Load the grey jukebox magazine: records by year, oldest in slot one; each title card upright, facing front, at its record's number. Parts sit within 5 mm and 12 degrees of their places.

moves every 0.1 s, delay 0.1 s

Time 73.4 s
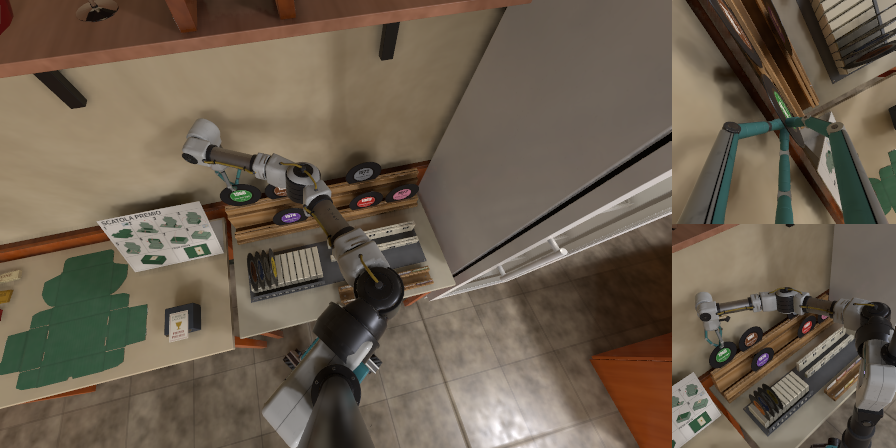C564 R395734407500600500428500431000t500497699i506504699m496503699e476665362 E451564

R521441479500491500500
R532454470500484500500
R538469464500479499500
R540484461500476499500
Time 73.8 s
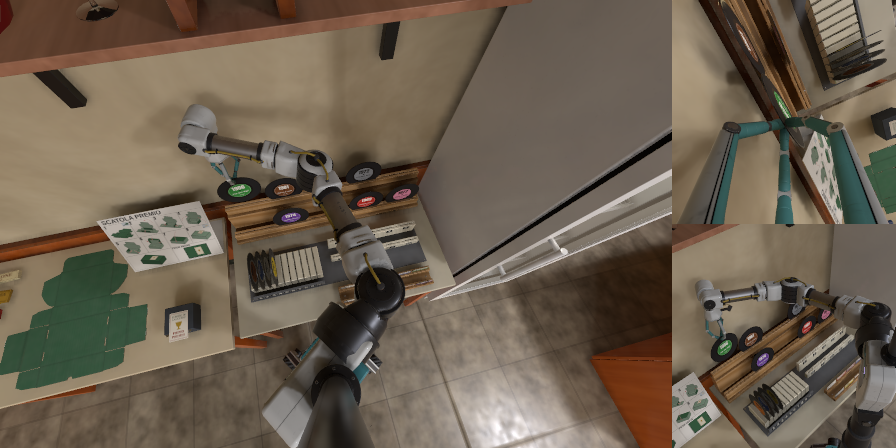C564 R401717402500600501435500424000t500497699i506504699m496503699e484658367 E451564

R538494460499474499500
R535500460499474499500e543506511
R534505460499474498500e538504509
R532507460499474499500
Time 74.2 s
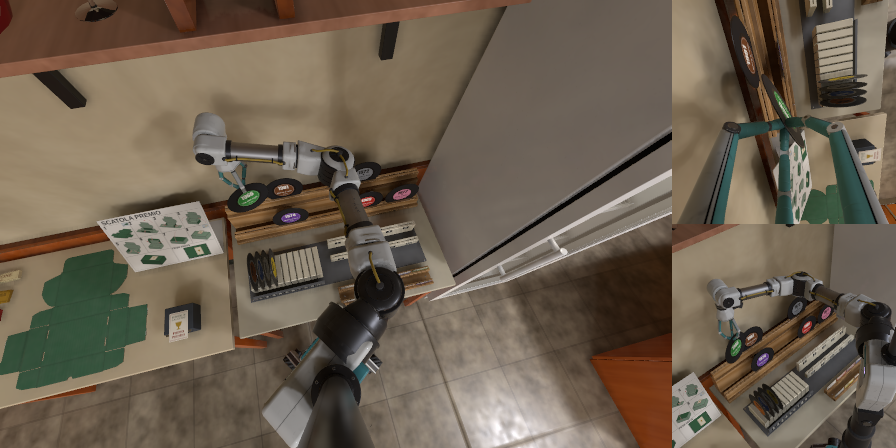C564 R412716390500600501458501409000t500497699i506504699m496503699e499660372 E451564

R531510459499473498500
R530512459499473499500
R529514459499473499500
R528515459499474499500
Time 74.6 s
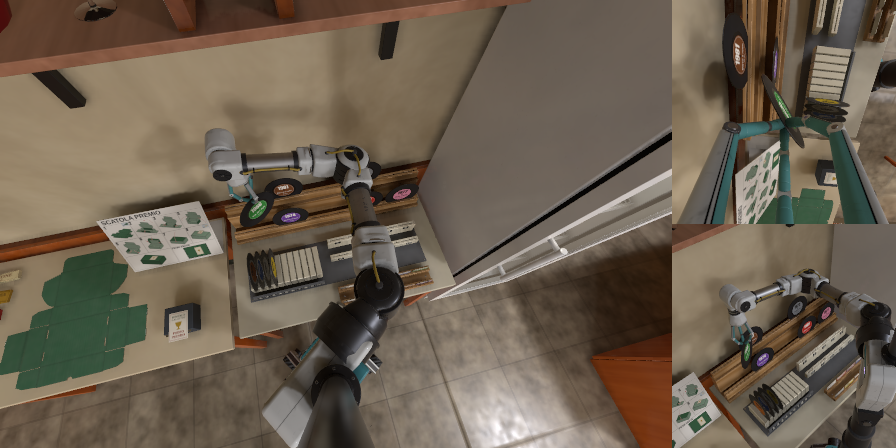C564 R421718379501600501486501401000t500497699i506504699m496503699e510661375 E451564

R526516459499474499500
R524518459499473499500
R522520458499473499500
R521522458499473499500
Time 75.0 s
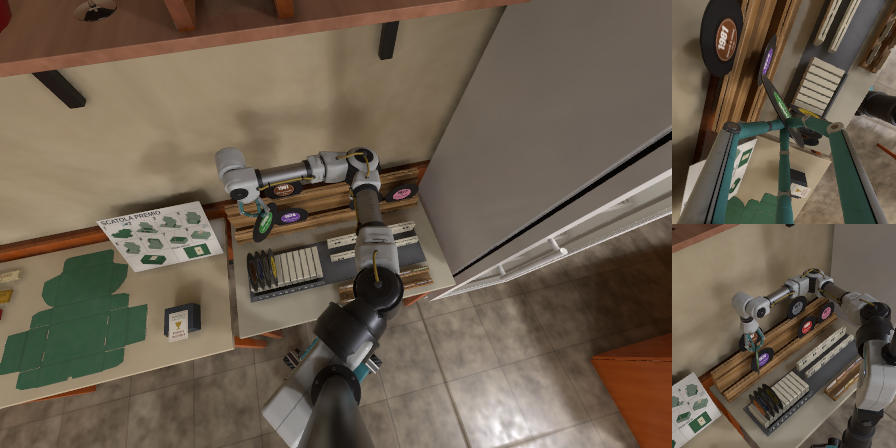C564 R429724367502600501514500401000t500497699i506504699m496503699e517664375 E451564

R519523458499474499500
R517525459499474499500
R514528460499474499500
R511533459499473499500e504512498
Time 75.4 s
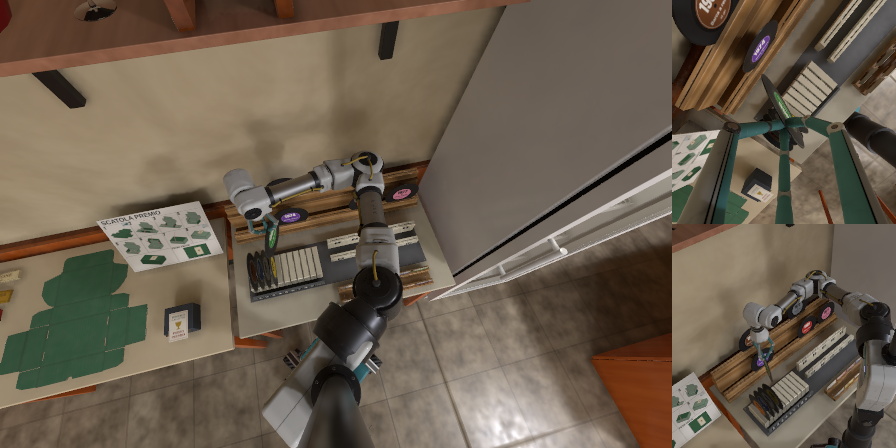C564 R435731354502600501541500409000t500497699i506504699m496503699e521668375 E451564

R507539459499474499500e499516497
R503545462499478499500
R500548468499483499500
R499542478500489500500
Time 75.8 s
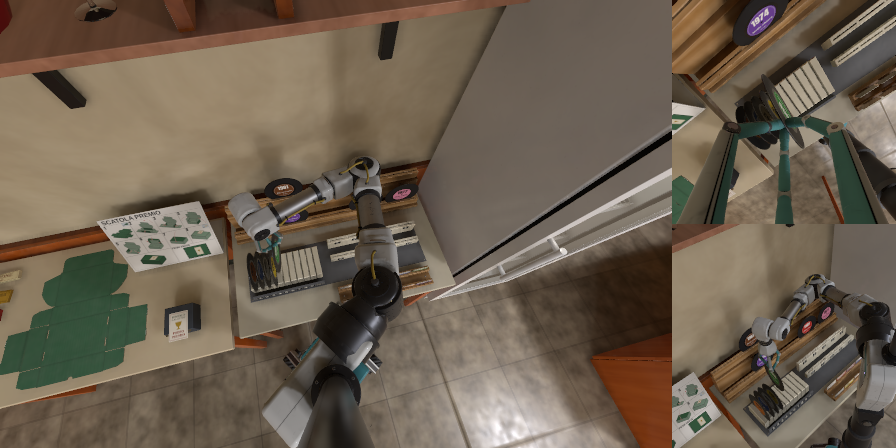C564 R437744343504600500564498423000t500497699i506504699m496503699e521673374 E451564

R499533487
R500522494
R500514497
R500509498
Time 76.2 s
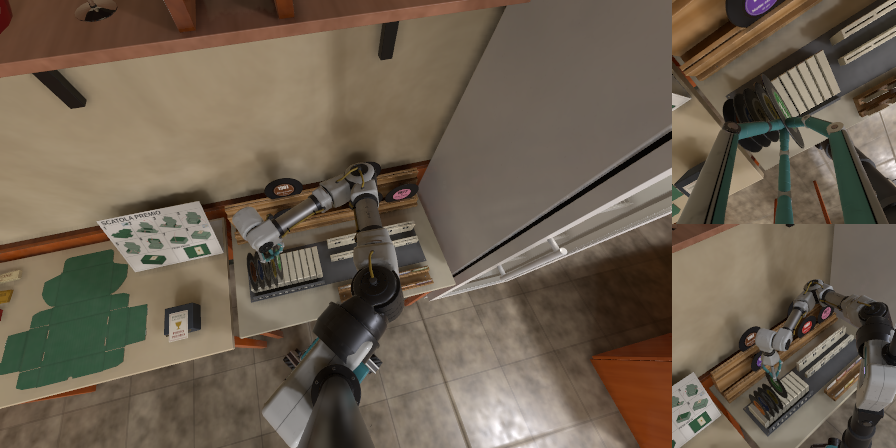C564 R437755339504600501569498428000t500497699i506504699m496503699e519679373 E451564

R500506498
R500504498
hold
R500501498
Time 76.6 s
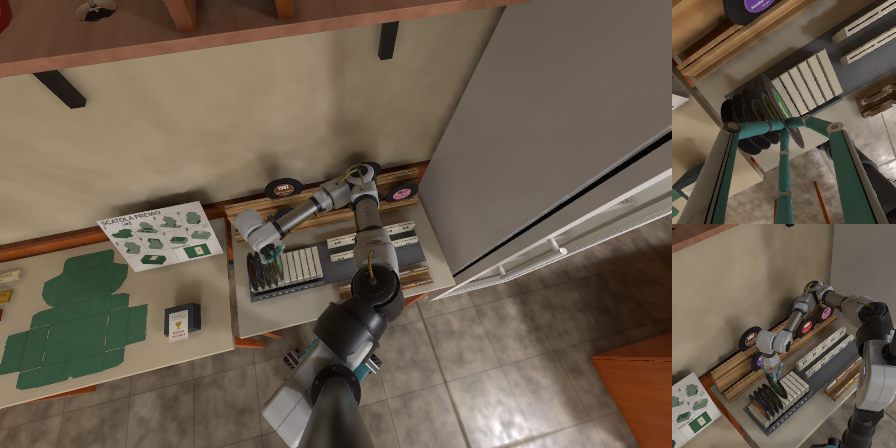C564 R437757339503600501569498428000t500497699i506504699m496503699e519680372 E451564

hold
hold
R500499499
hold
hold
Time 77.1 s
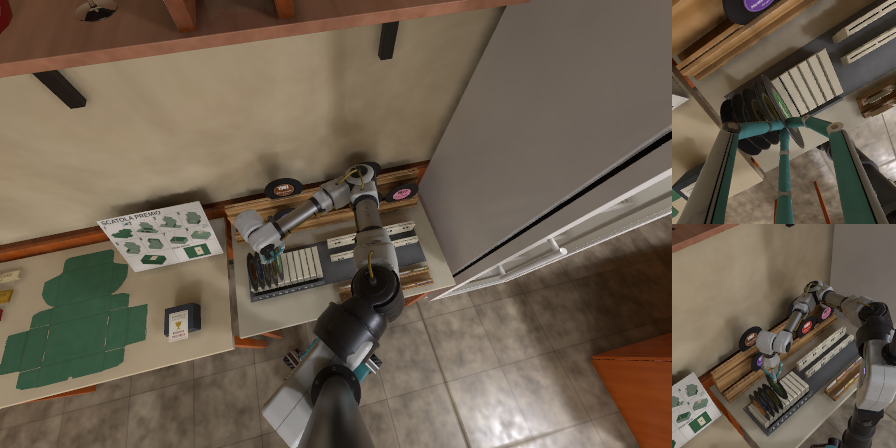C564 R437757339503600501569498428000t500497699i506504699m496503699e519680372 E451564

R499500498500500501500
R497501497500500502500
R497503497
R498503498
R499504498
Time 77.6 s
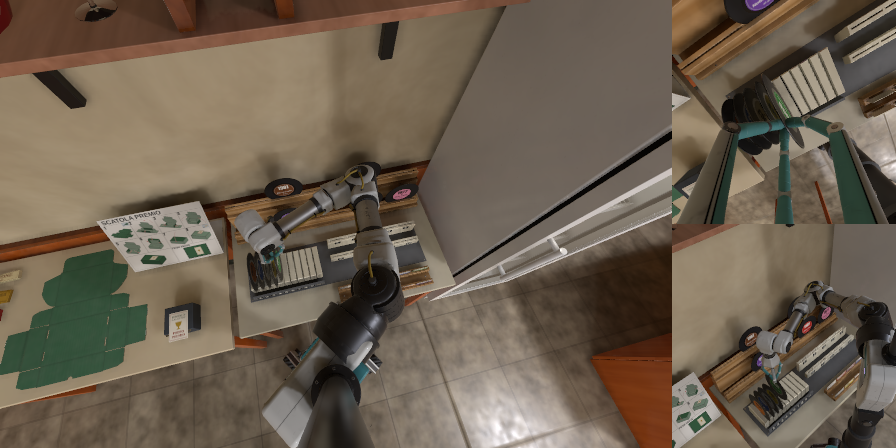C564 R436758339502600501569499428000t500497699i506504699m496503699e519681372 E451564

R500505498
R500508498
R500512498
R500519499
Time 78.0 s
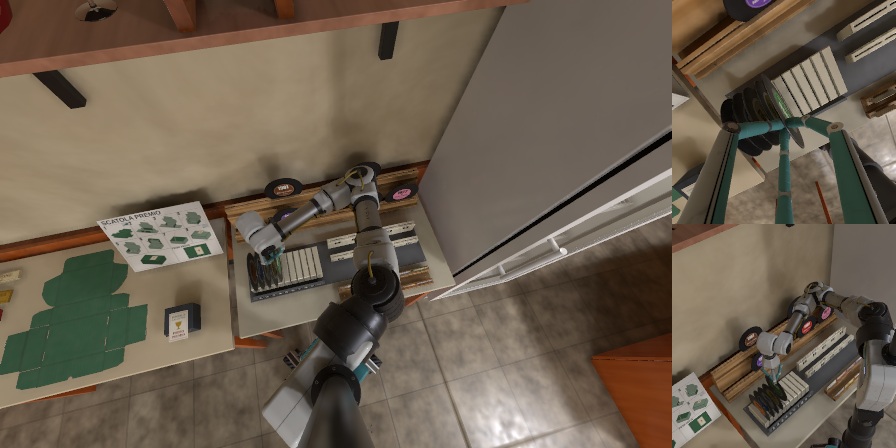C564 R436760339502600501569499428000t500497699i506504699m496503699e520682372 E451564

R500525499
R500528499
R500528498
R500523498
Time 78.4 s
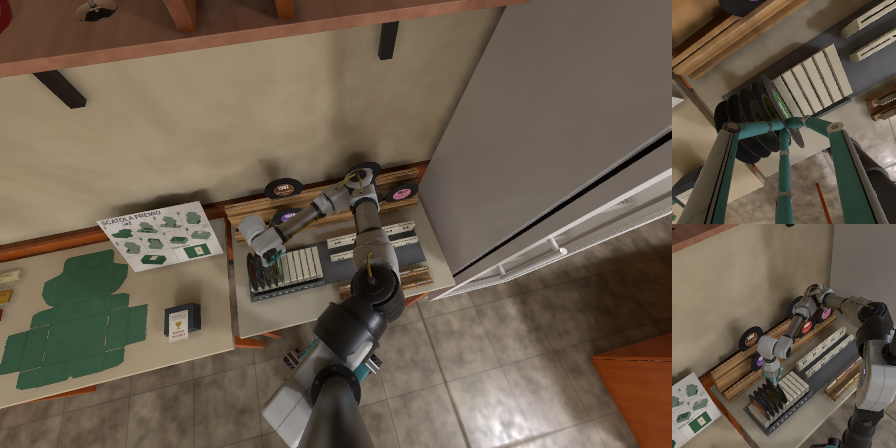C564 R436767339502600500569499428000t500497699i506504699m496503699e519685371 E451564

R500517498
hold
hold
hold
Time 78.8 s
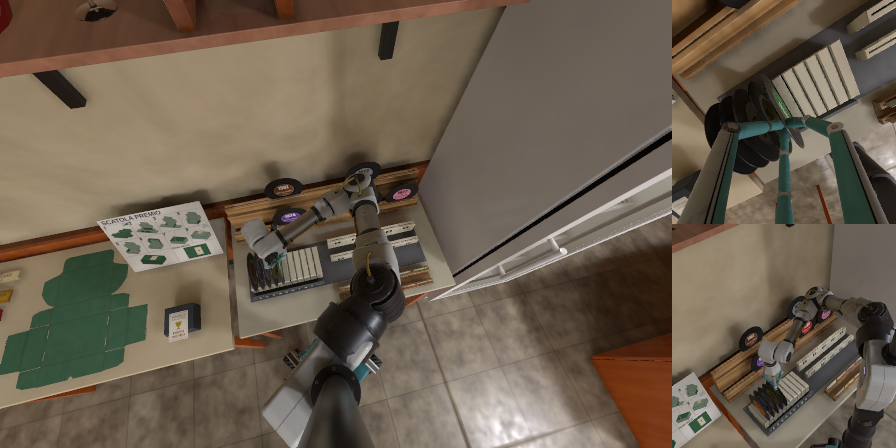C564 R436773339502600500569499428000t500497699i506504699m496503699e519688370 E451564

Ri476486488
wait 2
Rt500515494i479487490m519488490
R500499499t500502497i493495495m505496495
R500498499t500486500i508504499m490505499
R500496499t500482501i513507501m485509501
R500489499t500484502i514508502m486509502
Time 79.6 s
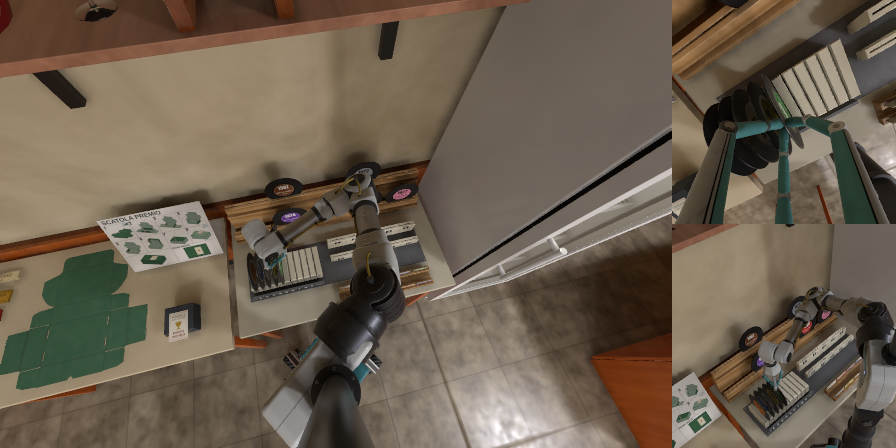C564 R436774339502600500569499428003t500492698i508504698m494503697e519688370 E451564

R502480500t500494501i507504501
R508469504i501501500
R516461511500502500500
R530462523500506500500
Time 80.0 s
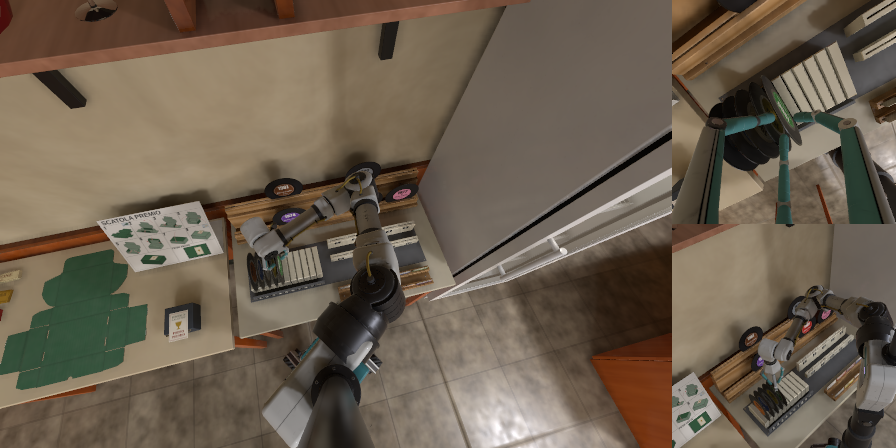C564 R437769339502600501569499428033t500477700i520512699m480512699e521686371 E451564

R544469534500511500500
R552479540500517500500
R555485542500522500500
R553489541500525500500
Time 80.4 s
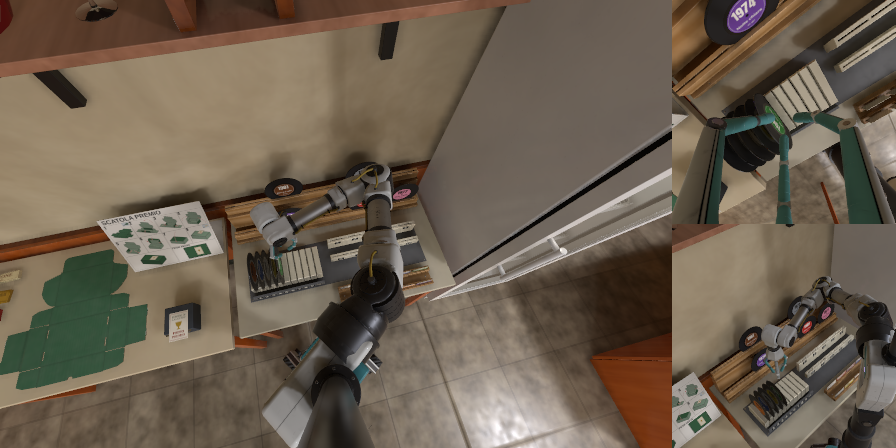C564 R448759348501600500562500421033t500477700i520511699m480512699e535678372 E451564

R552492540500526500500
R550493539500526500500
R550495539501527500500
R549495539501527500500
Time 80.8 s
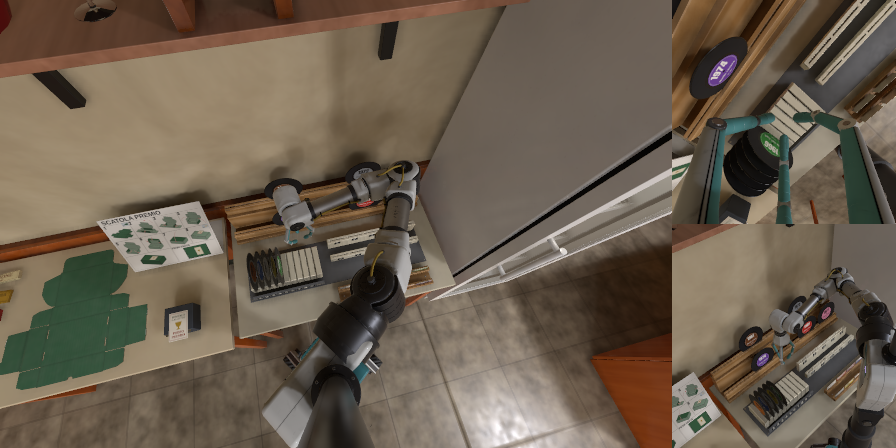C564 R463757361501600500539499408033t500477700i520511699m480512699e553671370 E451564

R550496538501527500500
R550496538500527500500
R550496539500527500500
R550497539500527500500
